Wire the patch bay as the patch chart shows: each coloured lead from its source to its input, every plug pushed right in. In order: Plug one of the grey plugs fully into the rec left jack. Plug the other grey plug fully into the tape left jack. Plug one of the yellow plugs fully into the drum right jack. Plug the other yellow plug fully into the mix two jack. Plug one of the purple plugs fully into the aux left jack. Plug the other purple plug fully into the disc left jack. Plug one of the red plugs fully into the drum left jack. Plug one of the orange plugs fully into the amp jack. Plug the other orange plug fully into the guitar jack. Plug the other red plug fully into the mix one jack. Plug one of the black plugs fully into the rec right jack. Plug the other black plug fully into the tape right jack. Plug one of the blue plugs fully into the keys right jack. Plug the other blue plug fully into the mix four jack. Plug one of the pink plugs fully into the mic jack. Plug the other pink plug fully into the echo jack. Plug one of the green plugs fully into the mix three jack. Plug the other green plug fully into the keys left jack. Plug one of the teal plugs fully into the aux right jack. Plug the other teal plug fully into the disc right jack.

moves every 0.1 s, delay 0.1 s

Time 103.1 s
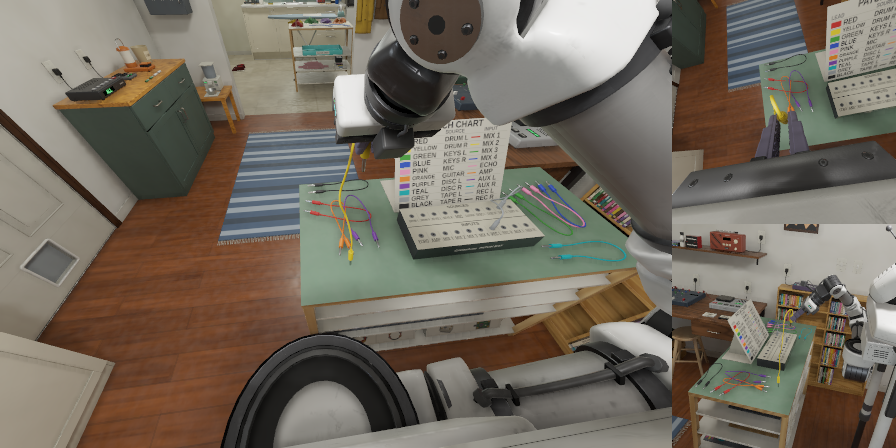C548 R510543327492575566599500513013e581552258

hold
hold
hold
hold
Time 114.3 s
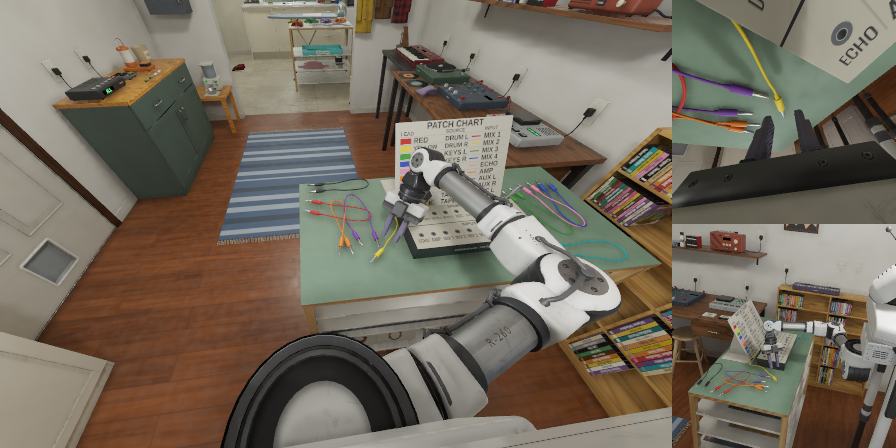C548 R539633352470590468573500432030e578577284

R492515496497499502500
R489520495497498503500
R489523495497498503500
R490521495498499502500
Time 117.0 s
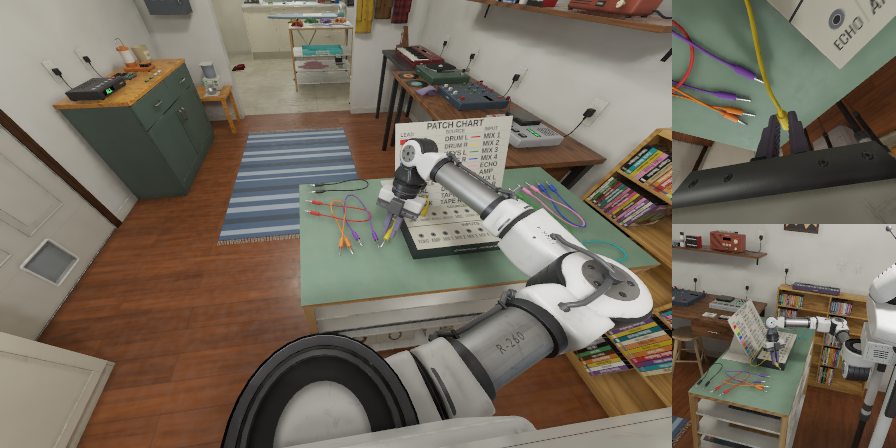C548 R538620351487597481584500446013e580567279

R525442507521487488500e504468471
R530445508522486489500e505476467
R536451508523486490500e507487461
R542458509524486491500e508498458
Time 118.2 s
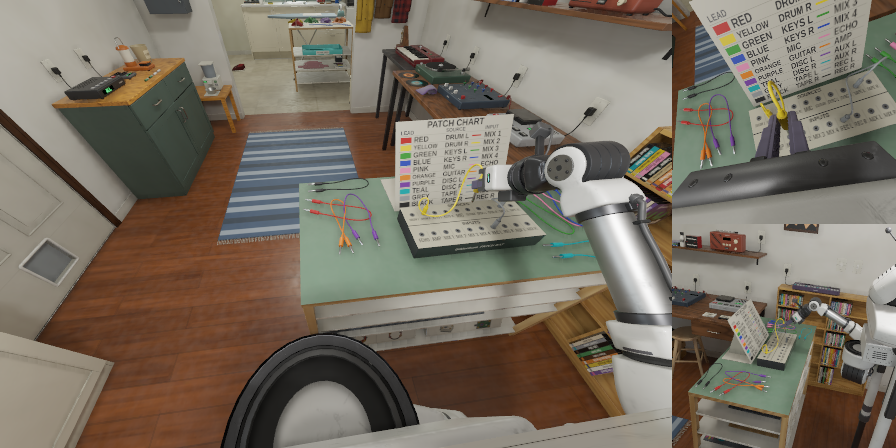C548 R590591360498567574600501502013e585586236

R511548501513493501500e483558488
R504547501507496500500e484544492
R500541500503498500500e486532495
R499532500501499500500e490521496
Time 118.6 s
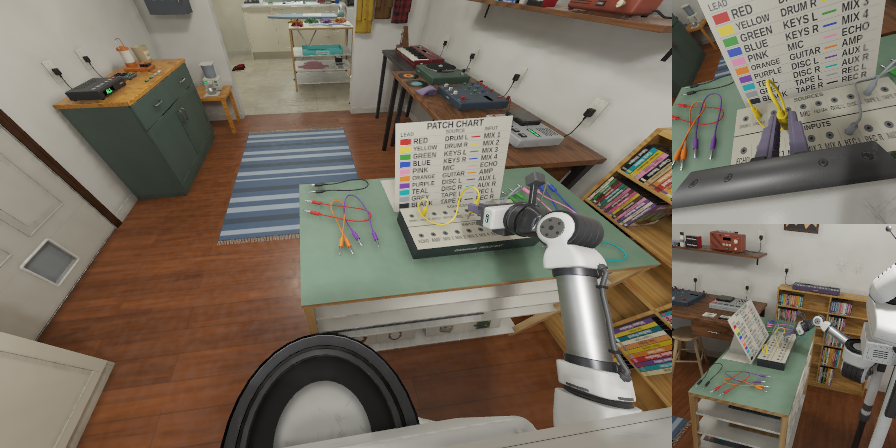C548 R594610360490553584599500512013e578610231

R499523500e494512497
R500514500
R500506500
R500502500
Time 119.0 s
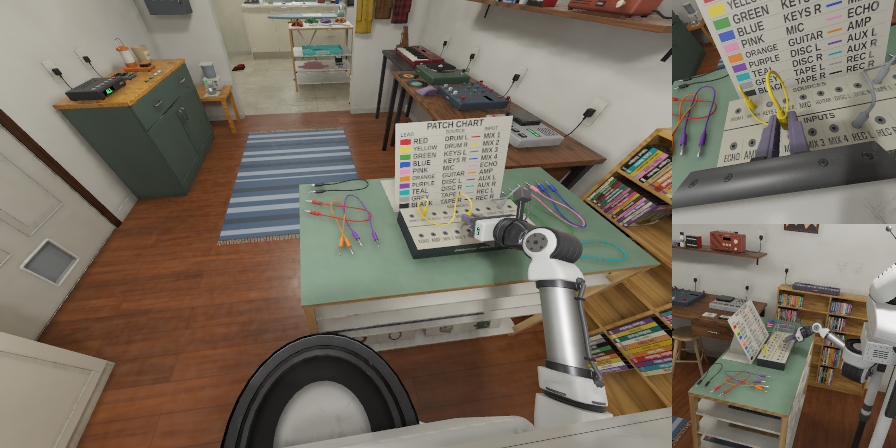C548 R594619360490553584599500512013e575617230

hold
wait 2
R500501500
R500503500501500500500
R500505500
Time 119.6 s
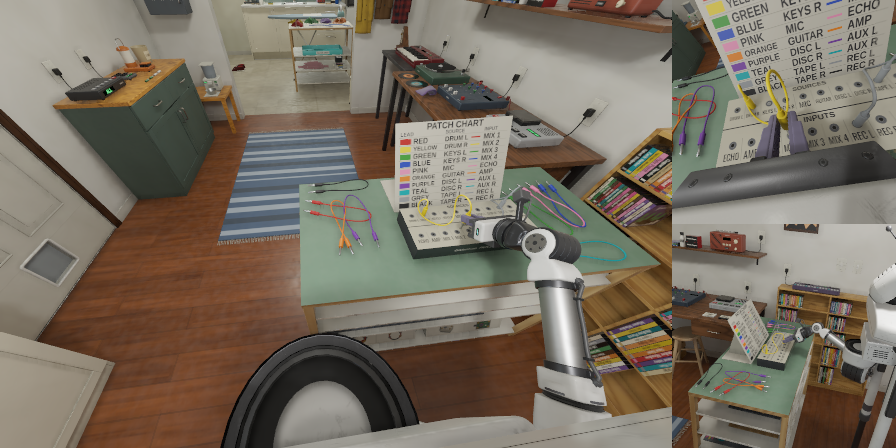C548 R594619360490553584599500512013e575618230

R500506500
R500506500
R500506500
R500505501
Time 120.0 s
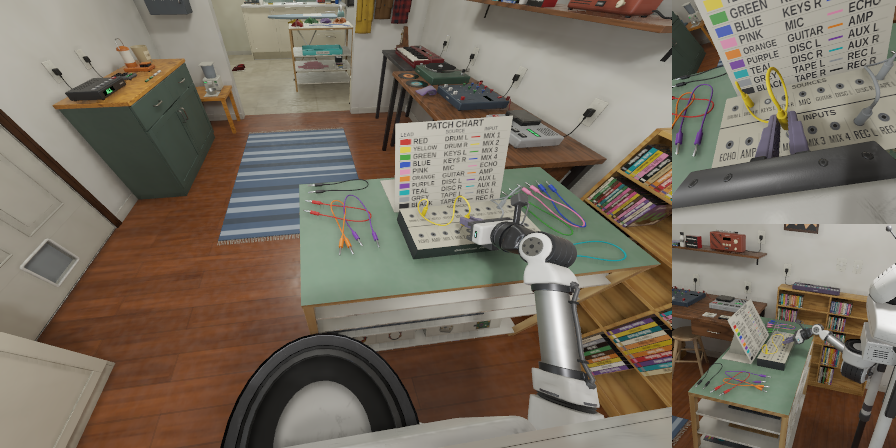C548 R594622360490553584599500512013e574619229

R500504502
R500504504
R500504504501500500500
R500503503
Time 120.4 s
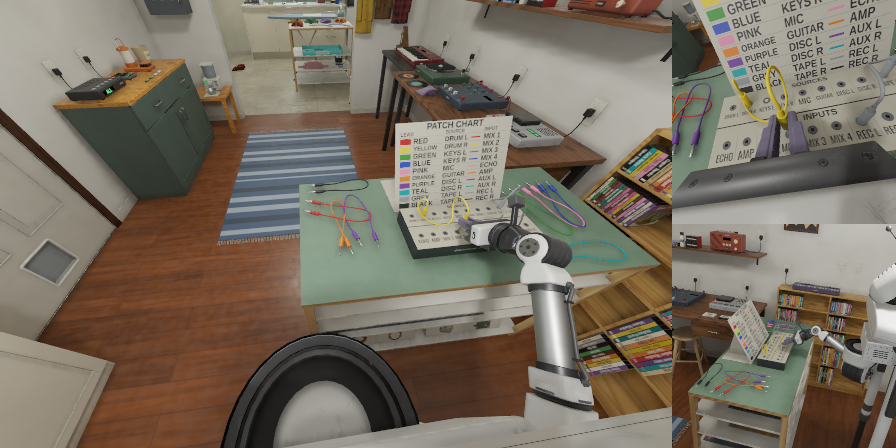C548 R594624361490553584599500512013e574620230

R500503502
R500504501
R500506501
R500509500
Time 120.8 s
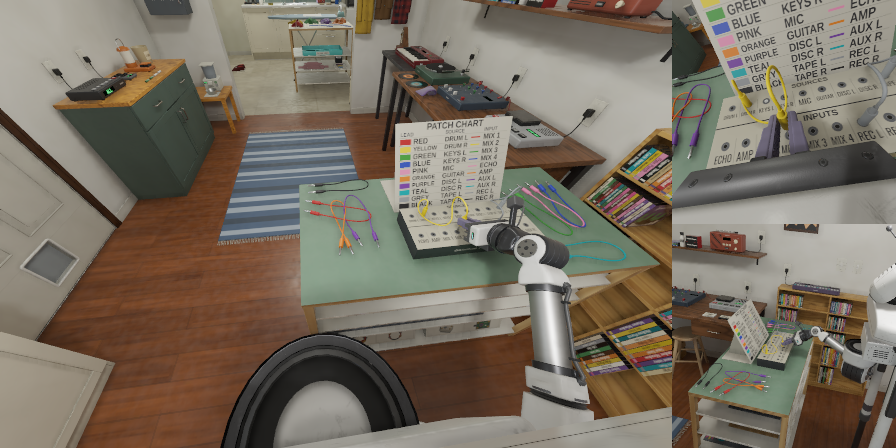C548 R594624362490552585599500512013e573621231

R500511501
R500511502
R500507501
R500510501
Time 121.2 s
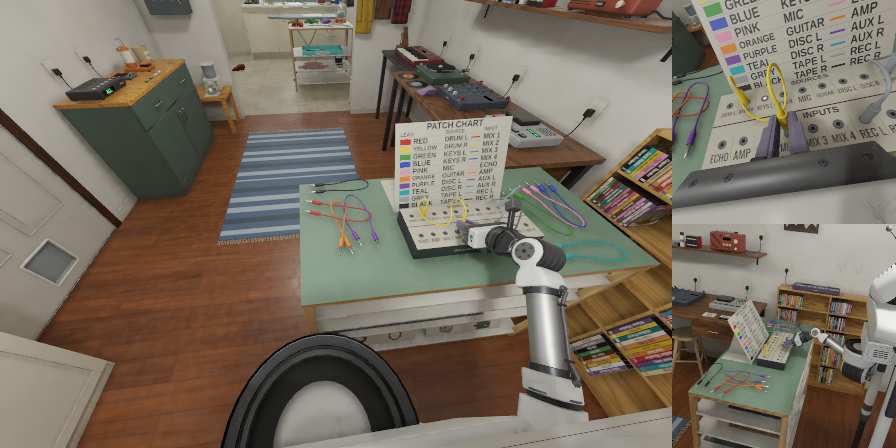C548 R594626361490551585599500512013e572623231

R500512501
R500514502
R500515502e500499500
R500517502
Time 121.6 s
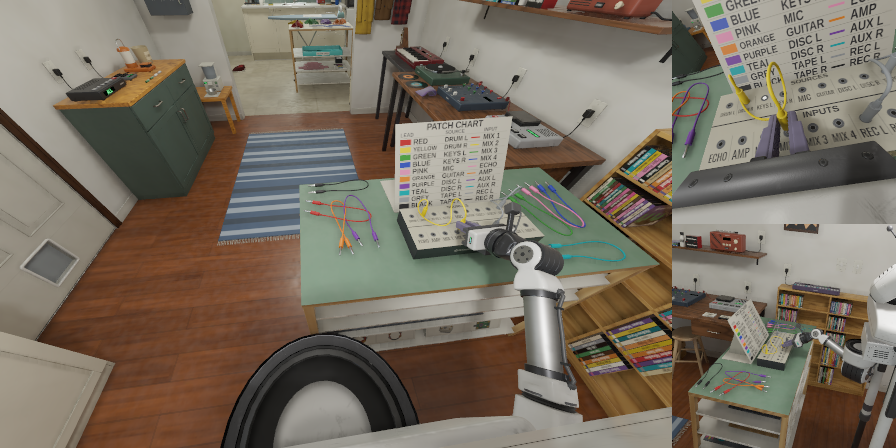C548 R594628361490549586599500512013e571625230

R500518502
R500520502
R500518503
R500517503
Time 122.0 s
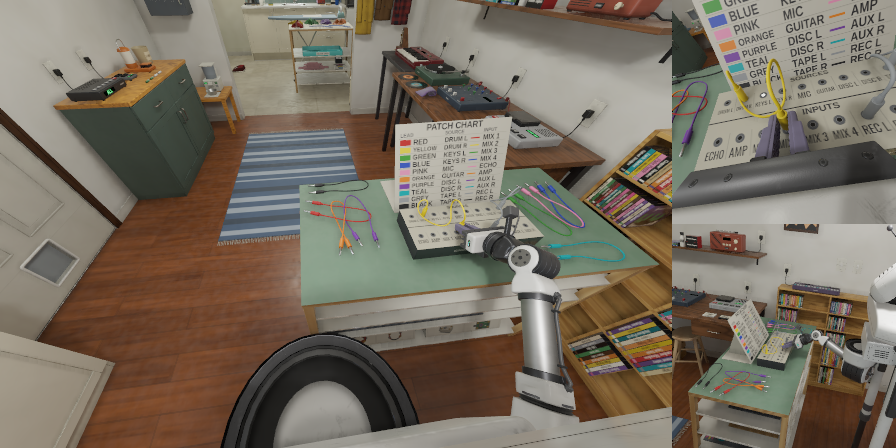C548 R594631361490550586599500512013e570626230

R500513503
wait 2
R500511503
R500512503
R500514503
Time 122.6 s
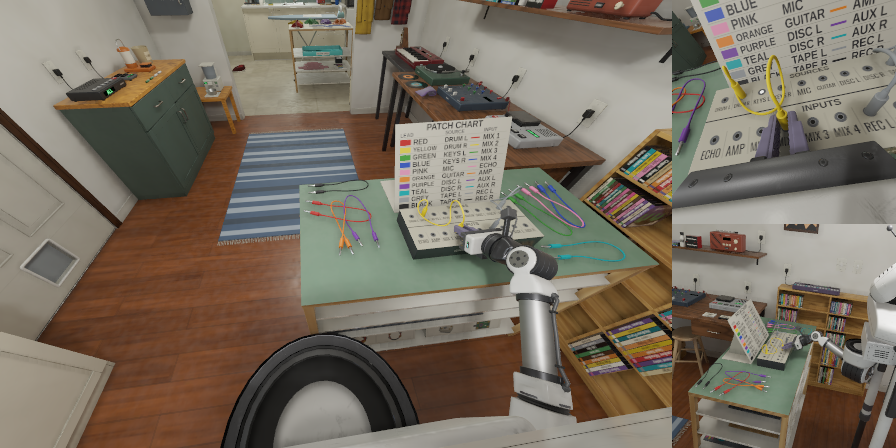C548 R594631361490550586599499512013e570626230

R500514503
R500515504
R500517504
R500519504
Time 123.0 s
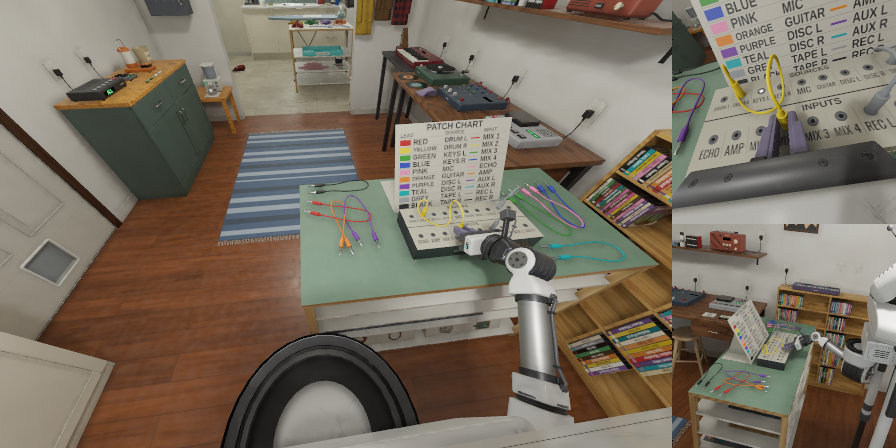C548 R594632361490550586599499512013e570627230

hold
hold
hold
R500510502
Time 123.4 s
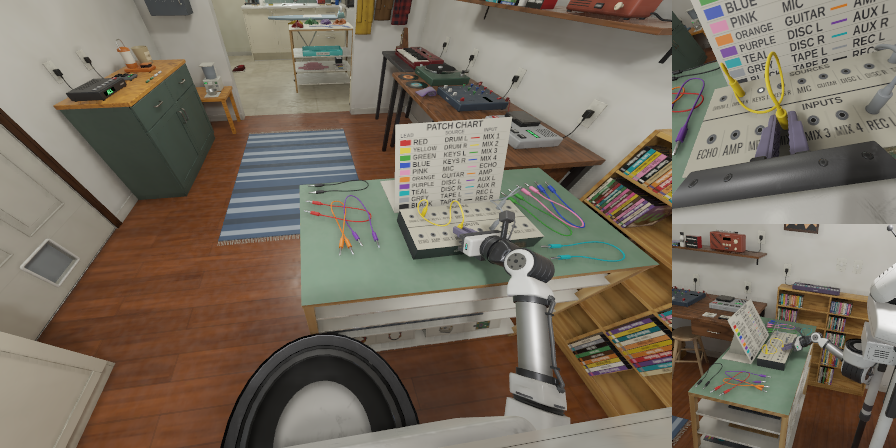C548 R594633361490549587599499512013e569628230

R499506502496500500510
R499505501496500500508
hold
hold
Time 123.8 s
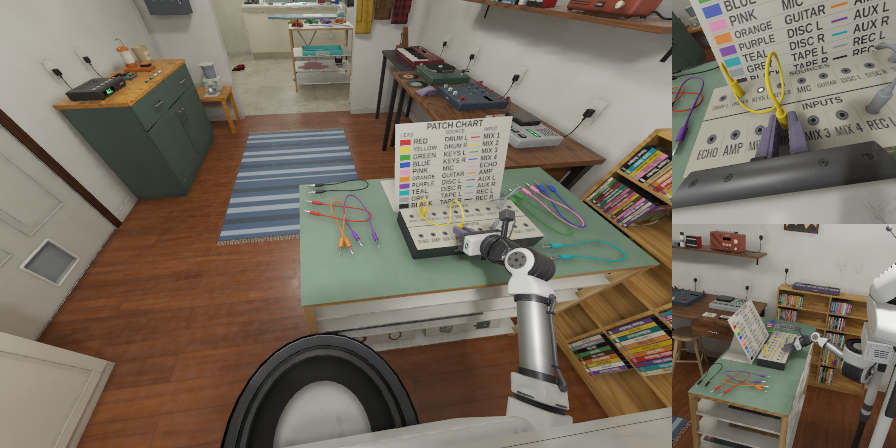C548 R594633361490550586599499512014e569627230

hold
hold
hold
Re497506504
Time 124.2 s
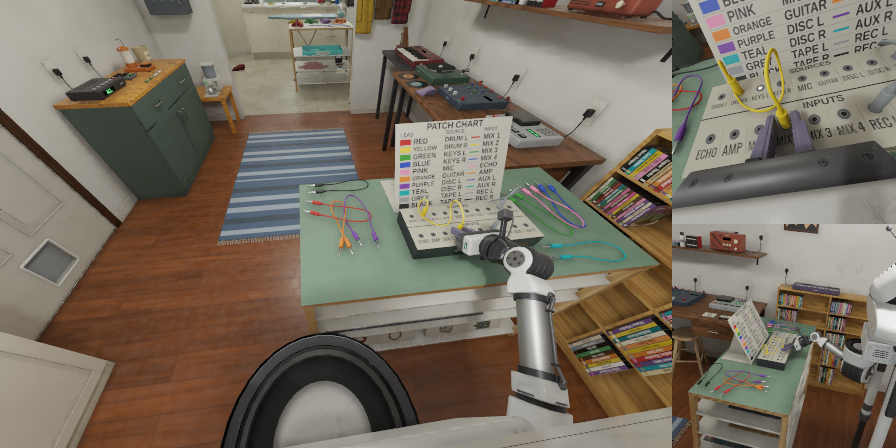C548 R594634361490552585599500512021e570626230

Re493513507
Re491516510
R500499498e491514508
R501496494e493510503
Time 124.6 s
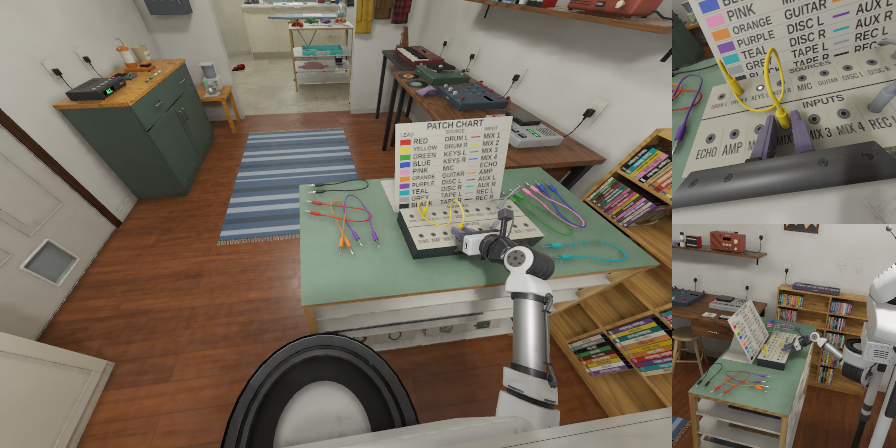C548 R594634361489552585599500512021e566632233

R502488485e494506496
R504478474e491510495
R502467467498500500509e492509498
R498459466494500500500e505493496
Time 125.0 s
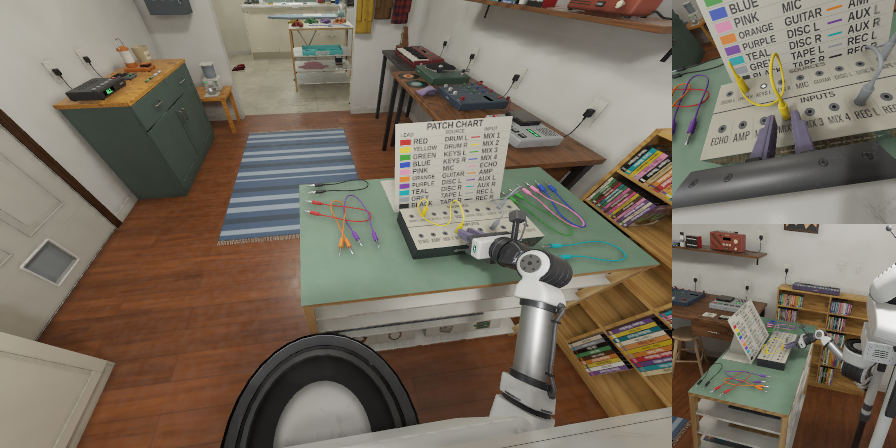C548 R595625351490553584599500512021e563636231

R490451473489500499500e522469494
R481446484485500498500e536448500
R469446495481500497500e540435512
R459452504478500497500e538429525
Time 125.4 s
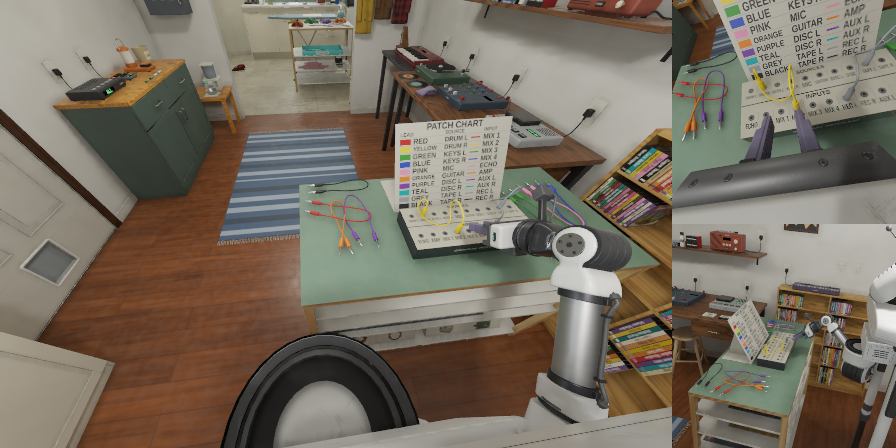C548 R589606344491566574599501512030e571624230

R452462511477499497500e530430539
R446474517477499497500e521435550
R444489522476499497500e512440557
R444504526475499497500e503442561
